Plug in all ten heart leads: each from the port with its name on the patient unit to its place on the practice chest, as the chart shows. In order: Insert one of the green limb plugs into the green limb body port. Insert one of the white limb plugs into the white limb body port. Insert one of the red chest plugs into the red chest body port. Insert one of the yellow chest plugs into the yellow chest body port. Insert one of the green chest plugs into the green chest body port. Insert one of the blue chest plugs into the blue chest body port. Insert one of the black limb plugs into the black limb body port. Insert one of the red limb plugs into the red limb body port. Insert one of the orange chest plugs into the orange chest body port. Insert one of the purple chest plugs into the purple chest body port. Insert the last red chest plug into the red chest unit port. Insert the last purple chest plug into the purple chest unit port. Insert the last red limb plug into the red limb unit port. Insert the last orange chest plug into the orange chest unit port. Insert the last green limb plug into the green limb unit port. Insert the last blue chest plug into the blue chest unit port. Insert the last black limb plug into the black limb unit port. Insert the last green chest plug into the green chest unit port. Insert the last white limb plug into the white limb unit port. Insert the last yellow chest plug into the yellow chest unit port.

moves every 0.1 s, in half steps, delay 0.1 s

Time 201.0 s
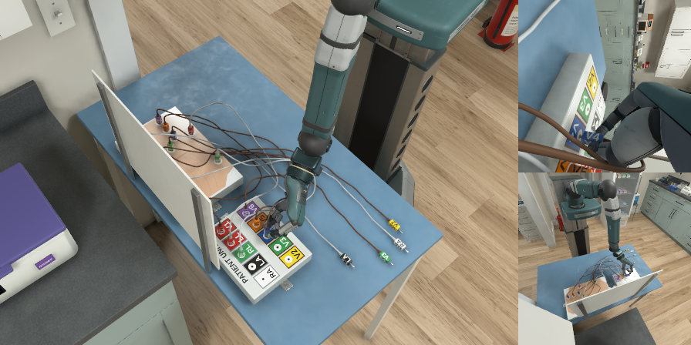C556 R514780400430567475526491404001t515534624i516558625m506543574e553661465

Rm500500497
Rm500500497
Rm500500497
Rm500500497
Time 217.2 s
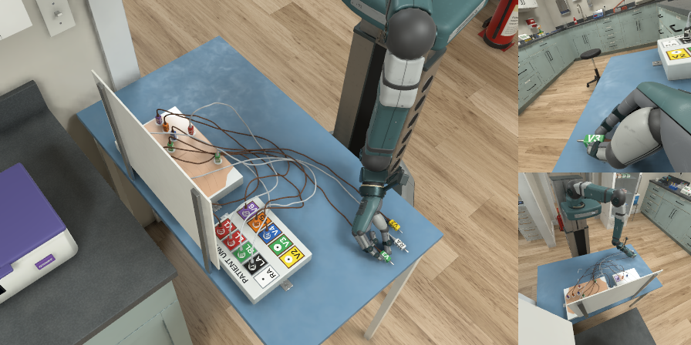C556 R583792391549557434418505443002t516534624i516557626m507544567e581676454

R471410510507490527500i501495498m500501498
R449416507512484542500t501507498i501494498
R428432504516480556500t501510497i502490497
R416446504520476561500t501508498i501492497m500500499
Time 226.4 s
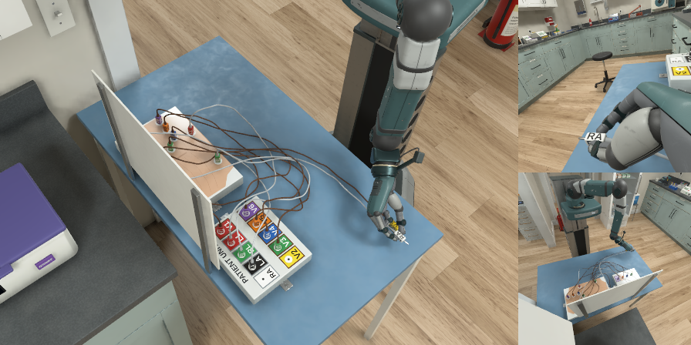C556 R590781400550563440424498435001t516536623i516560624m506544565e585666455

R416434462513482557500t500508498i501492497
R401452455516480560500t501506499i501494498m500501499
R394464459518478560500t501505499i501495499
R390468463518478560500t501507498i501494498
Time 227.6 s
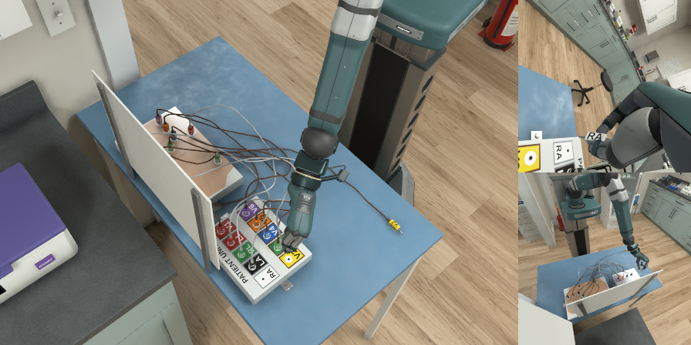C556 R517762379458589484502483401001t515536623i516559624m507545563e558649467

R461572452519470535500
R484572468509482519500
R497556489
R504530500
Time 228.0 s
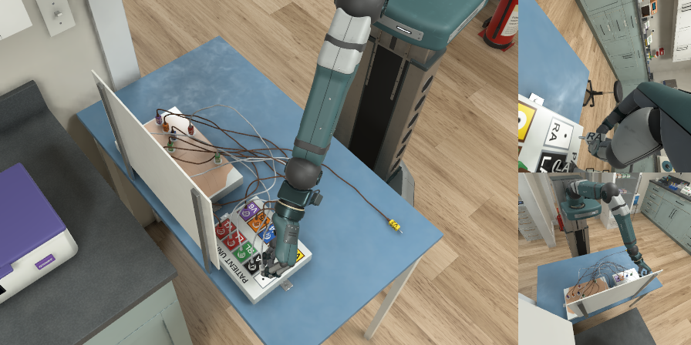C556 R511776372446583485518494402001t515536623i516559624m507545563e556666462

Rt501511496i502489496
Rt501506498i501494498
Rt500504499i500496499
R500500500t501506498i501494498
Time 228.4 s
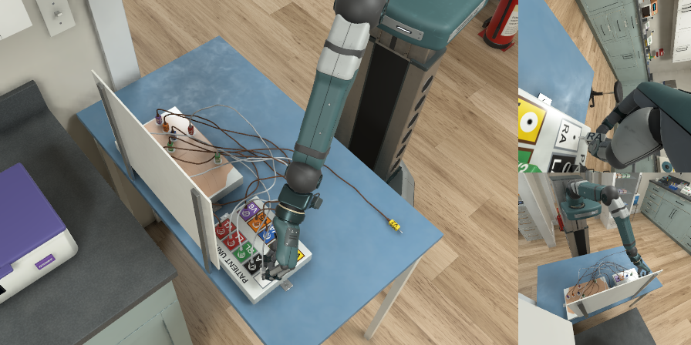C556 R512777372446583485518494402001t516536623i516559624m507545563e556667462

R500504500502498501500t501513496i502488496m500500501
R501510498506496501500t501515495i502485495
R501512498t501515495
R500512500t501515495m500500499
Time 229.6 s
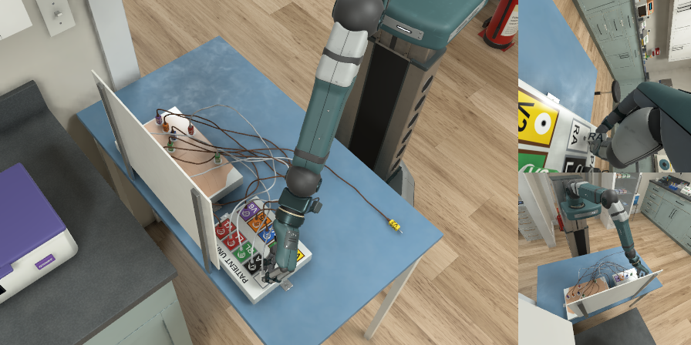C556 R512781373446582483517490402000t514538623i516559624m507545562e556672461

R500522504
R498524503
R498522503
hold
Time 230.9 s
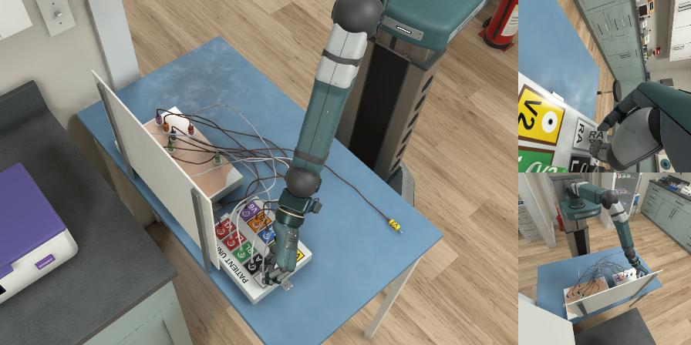C556 R512782373446583483517491402004t513535623i515564625m507545562e556672461

R528426523500498500500
R530408539499500497500t500497500i500498500m500500502
R544408551494506490500t501496501i500500501m500499507
R561420557489512479500t501495501i500502501m500499505
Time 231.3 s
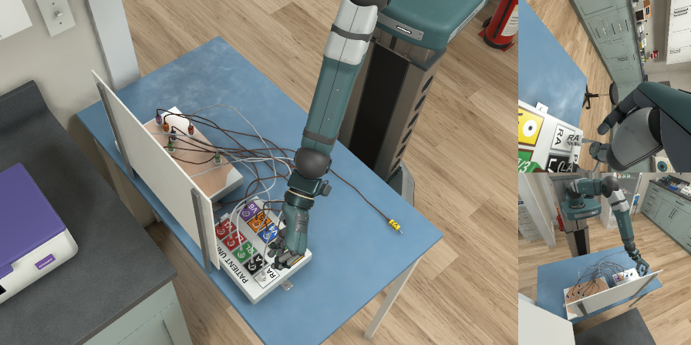C556 R517767378447583482518490402004t513534623i515563624m507545562e558654464

R581450559484522465500m500499508
R594480560479530453500t501497501
R596502557476532446500m500500505
R593514555475534444500
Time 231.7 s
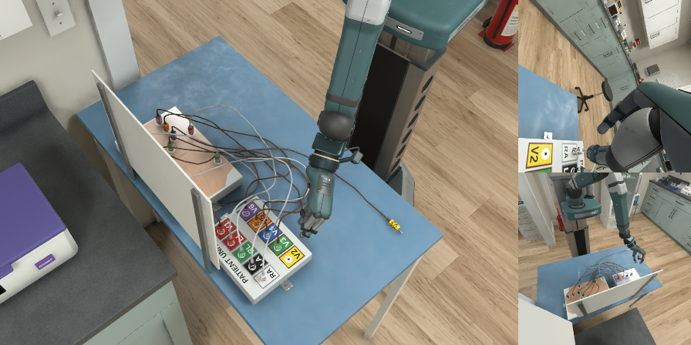C556 R538756392469592476495474404010t515529624i515565625m507543571e567635471

R589520557476532442500m499500502
R587522561478532443500
R583522563479530441500
R579524563479530441500
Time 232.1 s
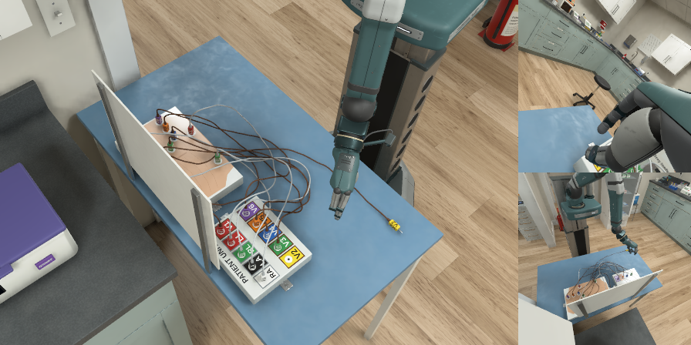C556 R556760403498594465463467413011t515528625i515565625m506543573e570635470

R576530564480528439500
R573536562480528439500
R571552553483526439500
R565568539484522440500
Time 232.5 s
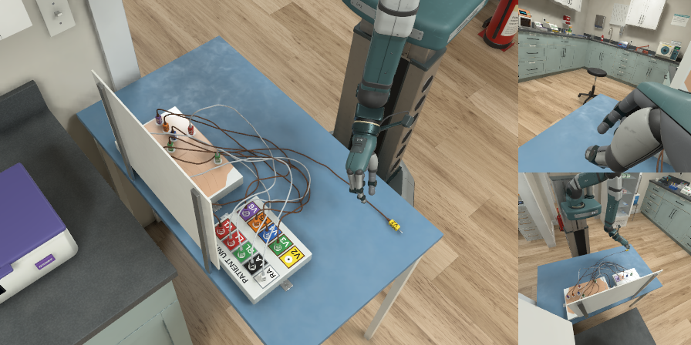C556 R575766418532578446430481431011t515528625i516565625m506543574e576647462

R556584508487518451500
R543592482492510463500
R532580477495506474500
R520556482496504484500
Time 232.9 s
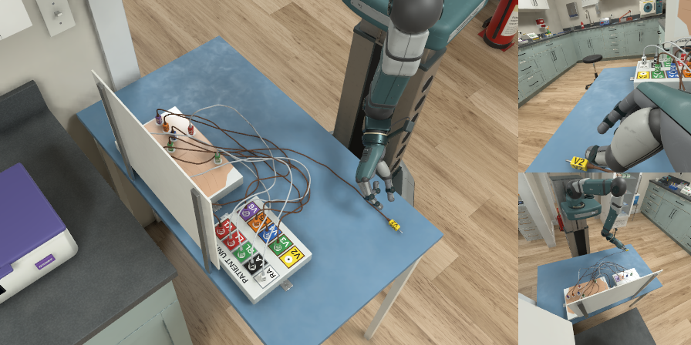C556 R587784418549559436420503441011t515528625i516565625m506543574e582670455

R508528491
R502508497501500498500
hold
hold
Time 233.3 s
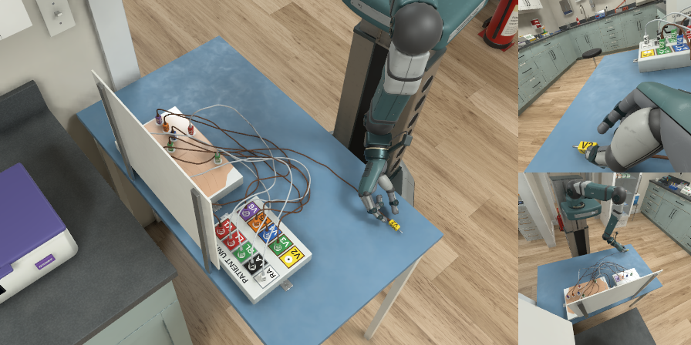C556 R589789416551556435419506442011t515528625i516565625m506543574e583674454

R507512492500498500500t501502500i500499500
R514522485500496500500t500501500
R514520485t500505499i500495499
R509514489500498500500t500505500i500496500
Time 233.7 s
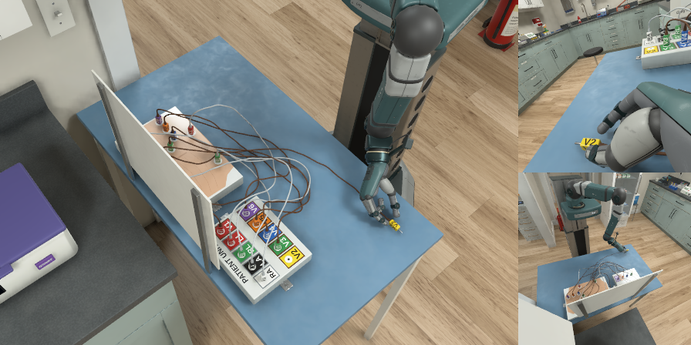C556 R591792414552556436420506440009t515529624i516564625m506543574e584676454

R504510493t500503499i500498499
Rt501507498i501494498m500501498
R500502500t500501500i500499500m500501501
Rt500505499i500495499m500500499
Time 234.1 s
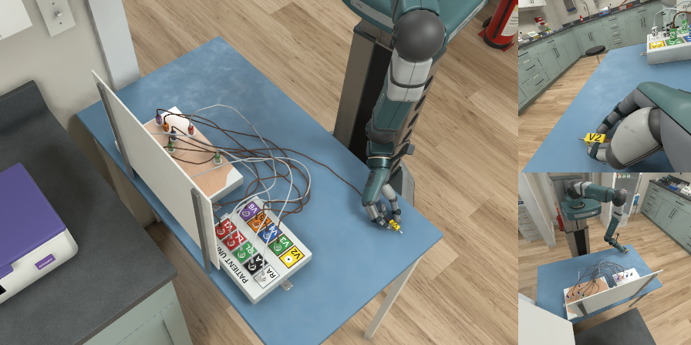C556 R592794413553556436421506440003t515534624i516560624m506543573e585678454

Rt501508498i501492498m500500497
Rt501510497i501491497
Rt501506498i501495498
Rm500500497
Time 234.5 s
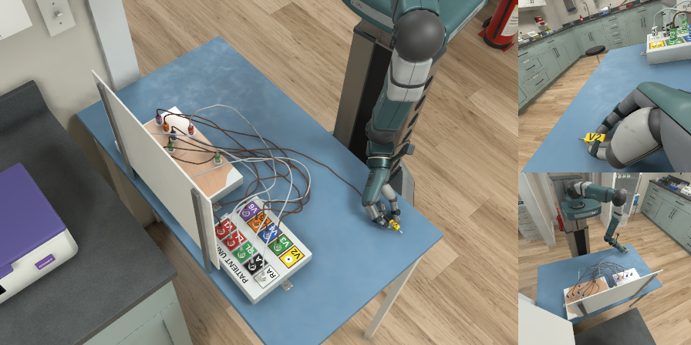C556 R592794413553556436421506440001t516535624i516559624m506544570e585678453

Rt500506498i501494498
Rm500500497
R500496500499498502500t500507498m500500497
R499476502500498504500
R495452504502496508500i501493498m500500497
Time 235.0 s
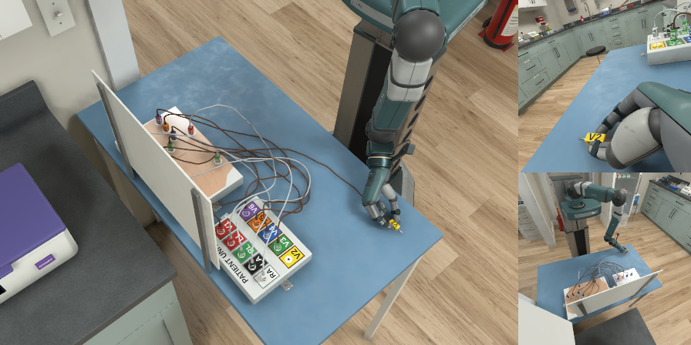C556 R592793413553556436421505439001t515535623i516559624m506544567e585678454

R484426500505494519500t501508498m500500497
R471408494508490530500t501509497i501491497
R451414480510484546500t501510497i501490497m500501498
R434432466513478557500t501511496i501489496
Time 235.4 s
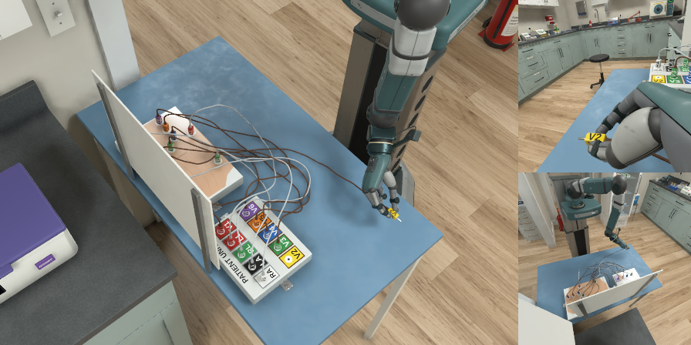C556 R587777412545568442425494434001t515536623i516559624m506544563e583660456

R425448458517476561500t501512496i502488496
R418458458520474561500t501513495i502487495
R413464463521474559500t502514495i503485494
R409468465521472559500t502515495
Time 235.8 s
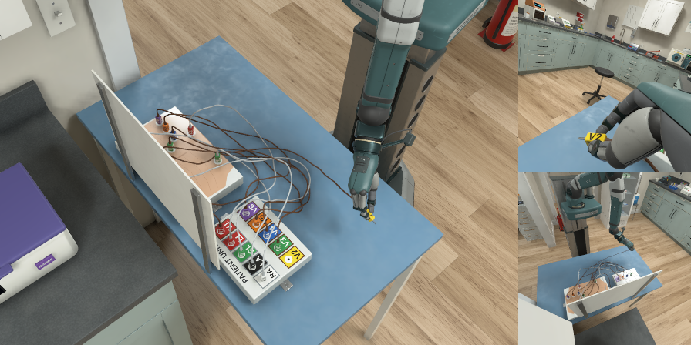C556 R569767404518589459447474420001t515536623i516559624m506545563e576643464

R405470467524470558500
R404472469526468557500t501515495
R405478472526468555500
R407486473526466555500
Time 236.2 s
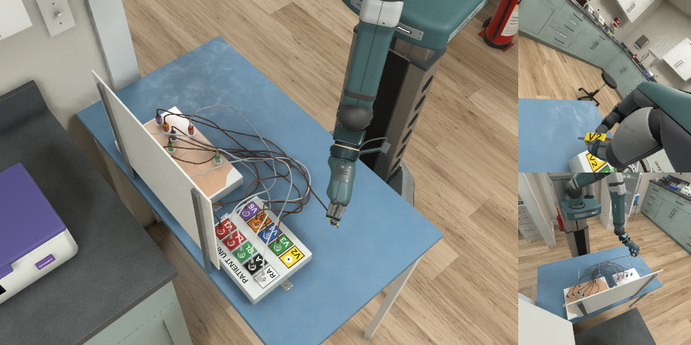C556 R548761398485596476479474406001t516536623i517558624m506545563e569636469

R415502466527462553500
R427520459527462549500
R450550454522466538500
R474574454515472530500
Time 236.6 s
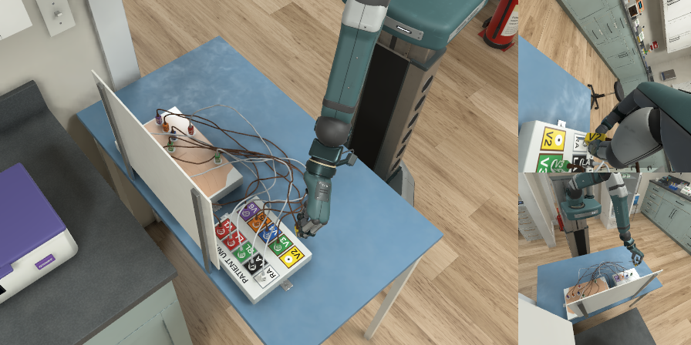C556 R528765388453587486517494402001t515536623i517558624m506545563e562645467

R488570472509482517500
R498552492
R503528499
hold
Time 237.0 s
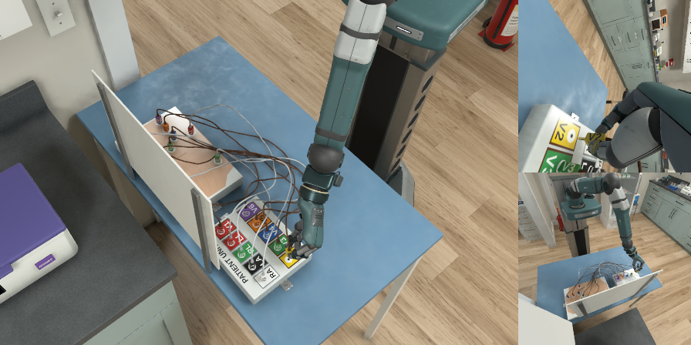C556 R526776385447584486525499403001t515536623i517558624m506545563e561655463

hold
hold
hold
hold
R500502500497500501500
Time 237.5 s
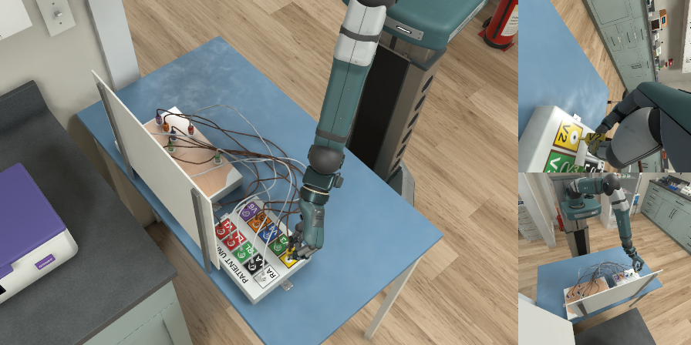C556 R527777385448584486524499403001t515536623i517558624m506545563e561656463

R502506501495500501500
R501510503495502501500
R499512502
R499512502t503515495
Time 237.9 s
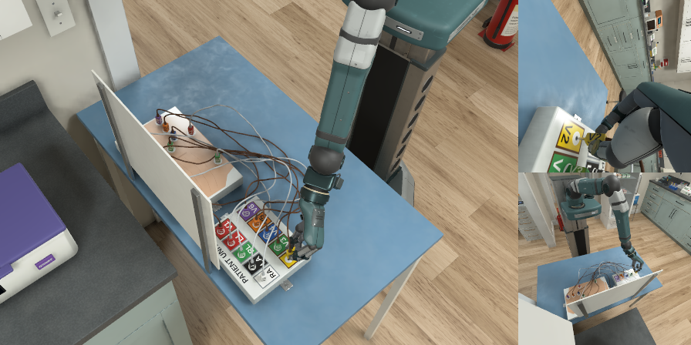C556 R527778385447583483524496403001t515536623i517558624m506545563e561657462

R500508500500500500500
hold
hold
hold
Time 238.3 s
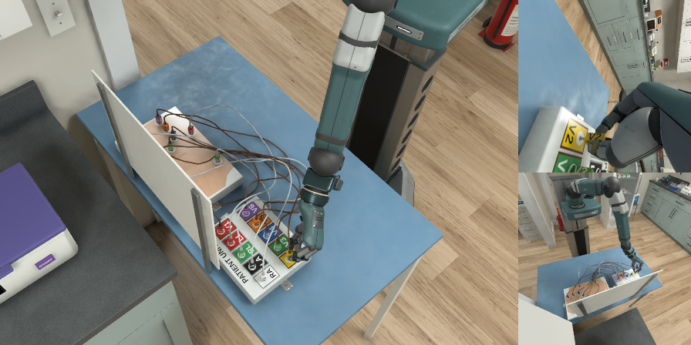C556 R527779385447583483524496403001t516536623i517558624m506545563e561659462

R500502500t502516494i502484494
R499504502498500499500t503527488i504474487m500500501
R499506502496502500500t505535482i506466481
R500510504494504499500
R500514504494504499500t506534481i507466480
R500516504497502498500m500500499
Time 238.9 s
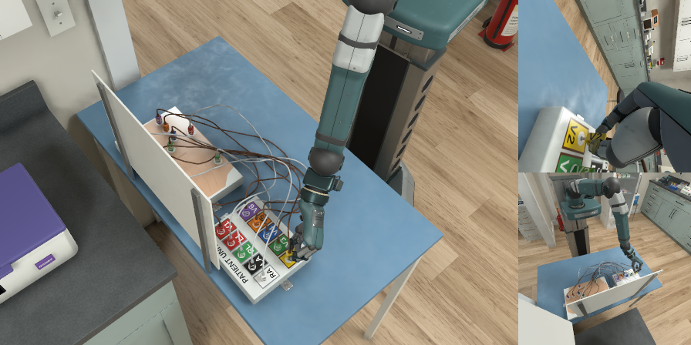C556 R527780385447583482523493403000t515537623i516558624m506545563e561659462

R498514503
R498516503
R498520503
R500522504
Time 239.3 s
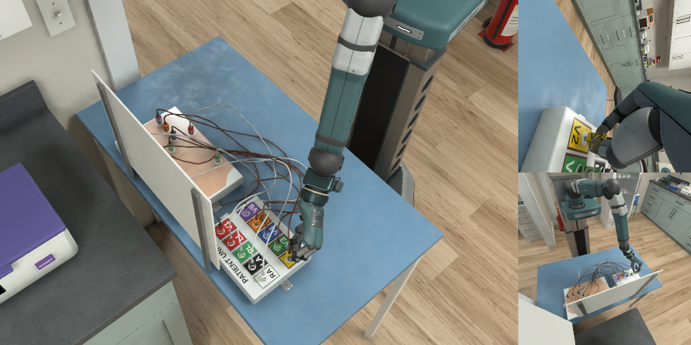C556 R527781385447583480521490403000t515538623i516559624m506545562e560661462

R499524506
R497520505
Rt507532483
hold
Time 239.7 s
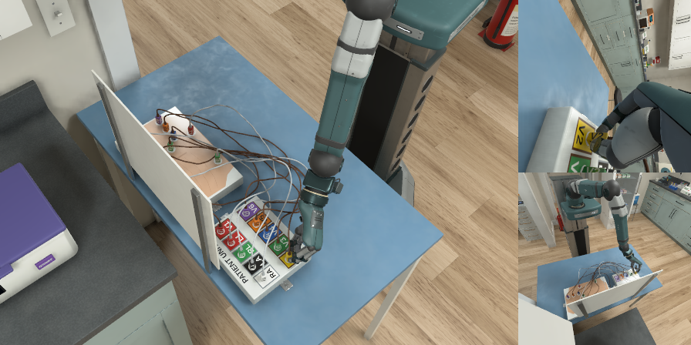C556 R527783385447582480521490403000t515539622i516559624m506545562e560662461

hold
R498508503t505523490i505474488
R498500503t501507498i501492498
R497500505t500499500i500501500
R497500505t500497500i500503500
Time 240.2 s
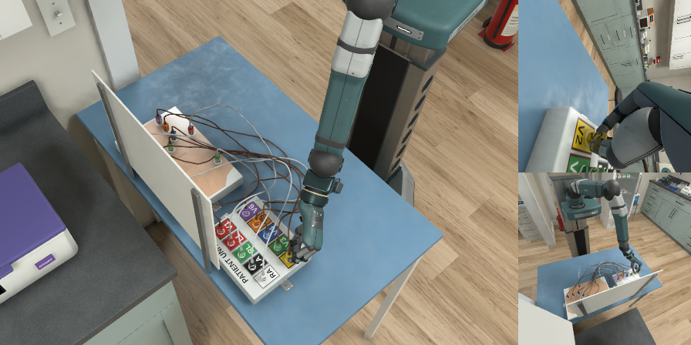C556 R527782385447583481521491403000t515538623i516560625m506545562e560662461

R498500503500500500500
R501496503
R507480504
R515460509500498500500
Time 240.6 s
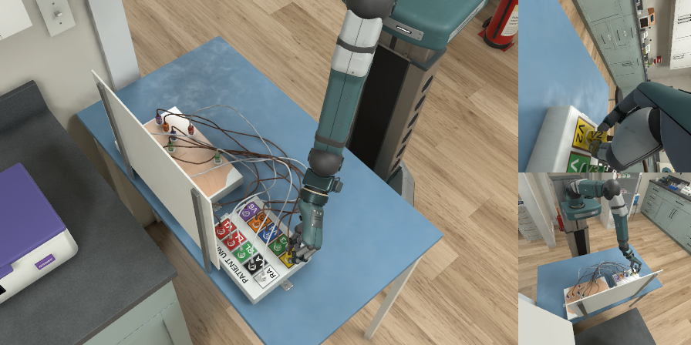C556 R527782386447583481521491403004t515535623i516564625m506545562e560661462

R523438520i500498499
R526420531500498500500t500497500m500500501
R524408542t500496501i500499500m500499505
R522406553t500492501i499504501m500497506
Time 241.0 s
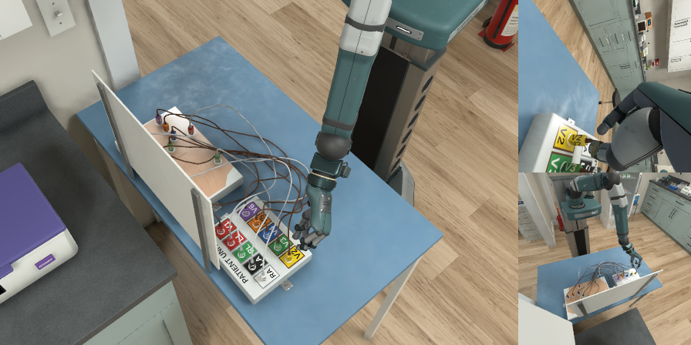C556 R532767391448583479523491403005t515534623i516562624m506545563e564642468

R525410564m500500506
R527418572t500492501i499507500m500500503
R528432575i500505500m500500502
R527446572t500494501i500505500m500500502
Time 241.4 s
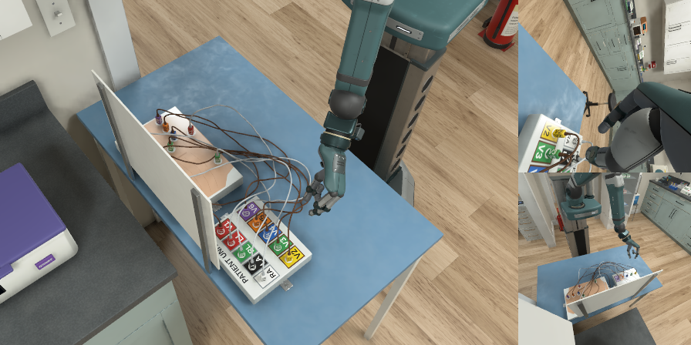C556 R537750403448583479523490403013t515527624i515567625m506543569e568627477

R522460557503500499500t500495500i500504500m500500502
R515474541i500503500m500500502
R507488523500500500500m500500502
R500496507m500500502
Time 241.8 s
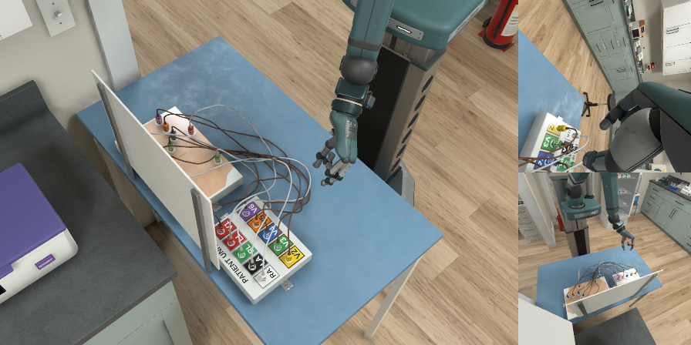C556 R543741416448583479524491403022t514521624i515573625m506543571e572616487

Rm500500502
Rm500500502
hold
hold
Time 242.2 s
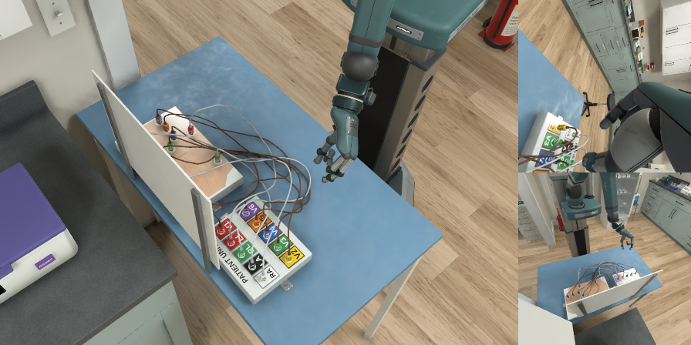C556 R543740417448583479524491403023t514520624i515573625m506543573e572616487

hold
hold
hold
hold
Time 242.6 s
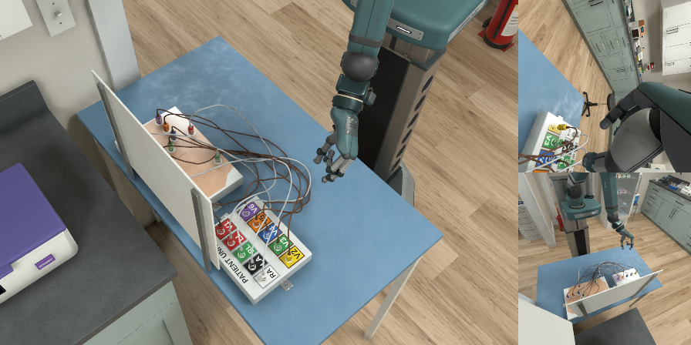C556 R543740417448583479524491403023t514520624i515573625m506543574e572616487

hold
hold
hold
hold
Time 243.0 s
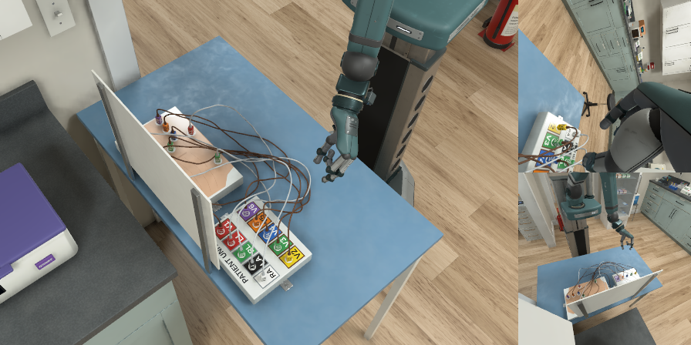C556 R543740417448583479524491403023t514520624i515573625m506543574e572616487

done
